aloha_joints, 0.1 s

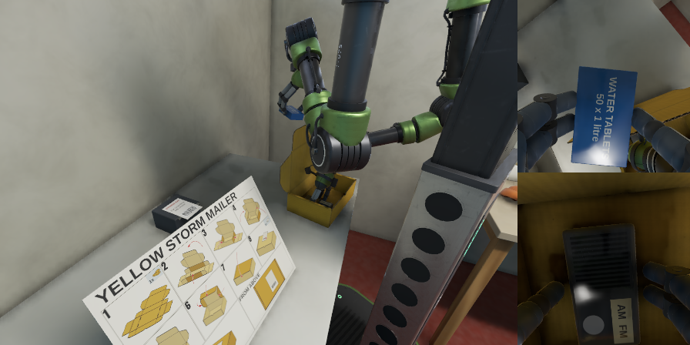R joints -39 -20 92 41 -54 93, 267 -4 24, 14 3 -99, 23 -97 0, 71, tips 0 -45 145, 12 43 146, -12 44 147. L joints -27 -7 142 27 -107 109, 385 47 373, 39 6 -92, -23 -96 -16, 44, tips 0 31 145, 12 -30 146, -12 -31 146. Torso joints 811. Base. Camera -195 663 582, 68 -55 -48, -63 -78 0
[-0.472, -0.121, 2.474, 0.479, -1.867, 1.899, 0.35, 0.000, 0.031, 0.145, 0.012, -0.030, 0.146, -0.012, -0.031, 0.146, -0.687, -0.344, 1.601, 0.719, -0.936, 1.626, 0.57, 0.000, -0.045, 0.145, 0.012, 0.043, 0.146, -0.012, 0.044, 0.147, 0.811, 0.000, 0.000, 0.000]

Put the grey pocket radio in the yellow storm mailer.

[-0.472, -0.121, 2.474, 0.479, -1.867, 1.900, 0.23, 0.000, 0.015, 0.141, 0.012, -0.017, 0.143, -0.012, -0.017, 0.143, -0.689, -0.362, 1.666, 0.697, -0.970, 1.665, 0.57, 0.000, -0.045, 0.145, 0.012, 0.044, 0.146, -0.012, 0.044, 0.147, 0.811, 0.000, 0.000, -0.001]
